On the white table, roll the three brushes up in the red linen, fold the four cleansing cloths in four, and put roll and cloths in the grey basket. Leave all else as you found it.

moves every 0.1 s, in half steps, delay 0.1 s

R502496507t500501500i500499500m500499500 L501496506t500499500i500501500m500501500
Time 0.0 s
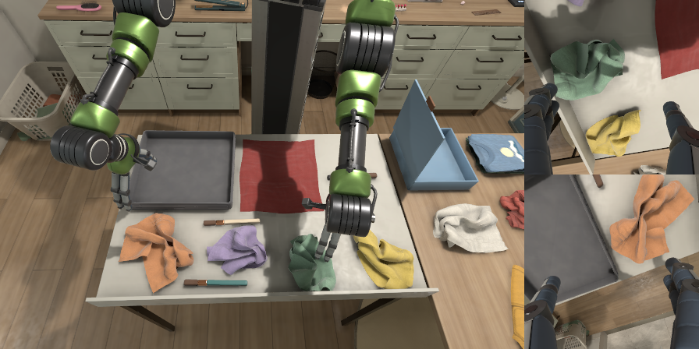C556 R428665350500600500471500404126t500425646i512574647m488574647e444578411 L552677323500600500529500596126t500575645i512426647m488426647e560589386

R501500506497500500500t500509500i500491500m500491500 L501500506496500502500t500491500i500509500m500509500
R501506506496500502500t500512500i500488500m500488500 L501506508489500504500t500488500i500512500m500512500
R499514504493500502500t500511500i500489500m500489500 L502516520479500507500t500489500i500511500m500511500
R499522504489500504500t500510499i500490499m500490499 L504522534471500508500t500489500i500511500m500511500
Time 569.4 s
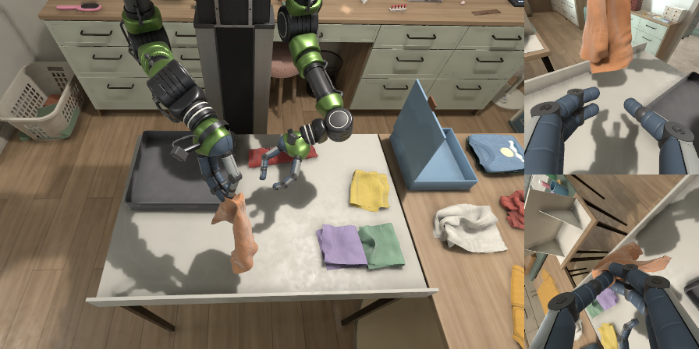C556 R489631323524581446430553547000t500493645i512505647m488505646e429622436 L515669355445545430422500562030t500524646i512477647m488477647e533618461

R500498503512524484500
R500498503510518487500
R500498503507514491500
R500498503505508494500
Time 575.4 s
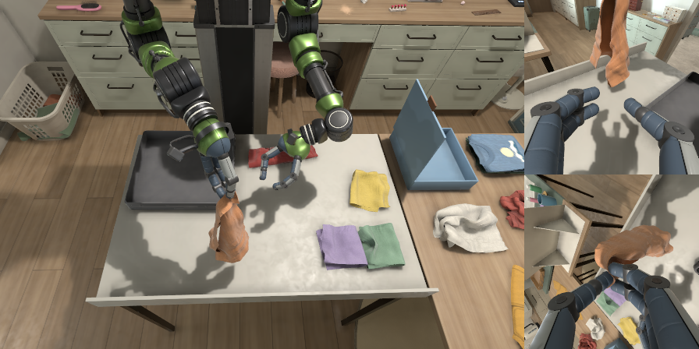C556 R489631323525583450445555563000t500493645i512505647m488505646e429622436 L515669355445545430422500562030t500524646i512477647m488477647e533618461

hold
hold
hold
hold
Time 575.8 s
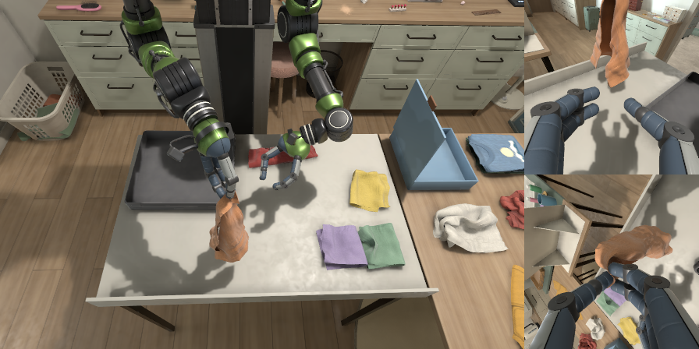C556 R489631323525583450445555563000t500493645i512505647m488505646e429622436 L515669355445545430422500562030t500524646i512477647m488477647e533618461

hold
hold
hold
hold
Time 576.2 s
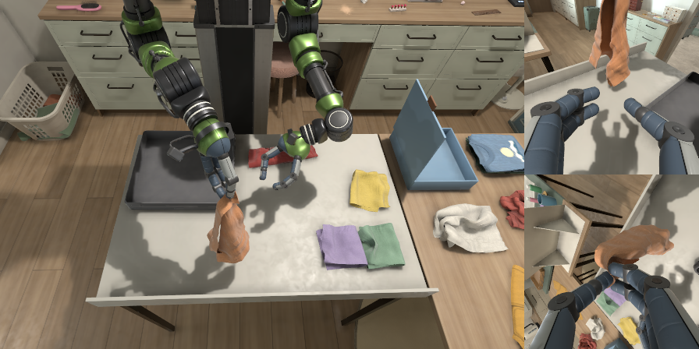C556 R489631323525583450445555563000t500493645i512505647m488505646e429622436 L515669355445545430422500562030t500524646i512477647m488477647e533618461

hold
hold
hold
hold
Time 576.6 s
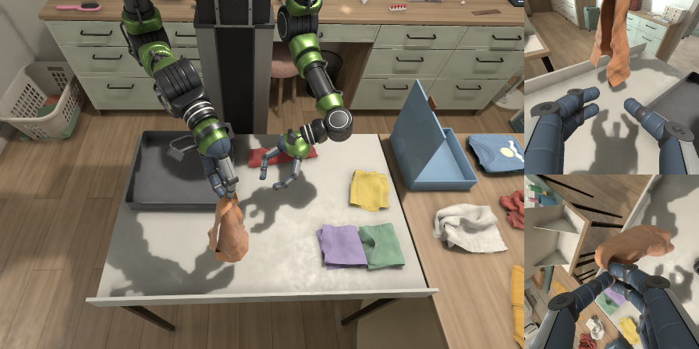C556 R489631323525583450445555563000t500493645i512505647m488505646e429622436 L515669355445545430422500562030t500524646i512477647m488477647e533618461

hold
hold
hold
L497502490t500501500i500499500m500499500
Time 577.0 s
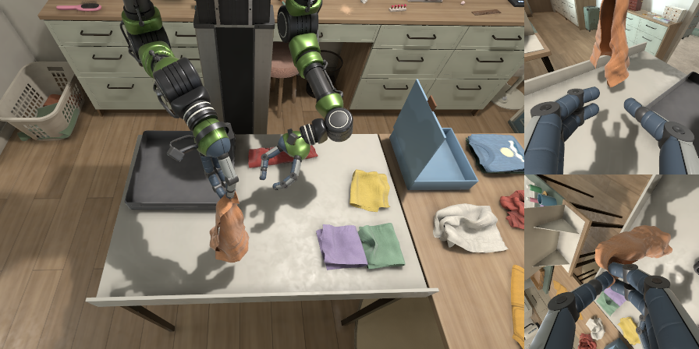C556 R489631323525583450445555563000t500493645i512505647m488505646e429622436 L515669355445545430422500562030t500524646i512477647m488477647e533618461

L495504478500502500500
L491506463500504500500
L490508451
L489510443500506500500
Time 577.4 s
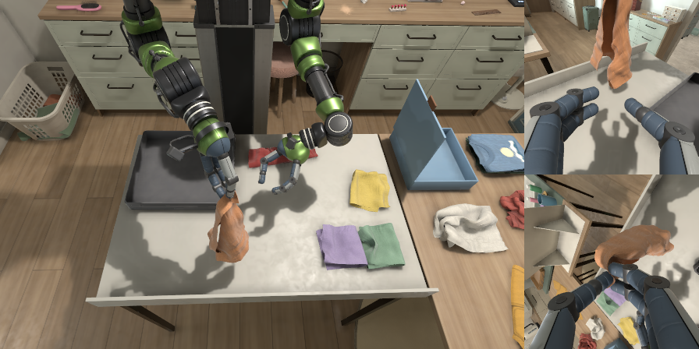C556 R489631324525583450445555563000t500493645i512505647m488505646e429622436 L514670351444545431422500563032t500525646i512476647m488476647e535619459

L487512439
L487512439500506500500
L487510439
L488510442500506500500
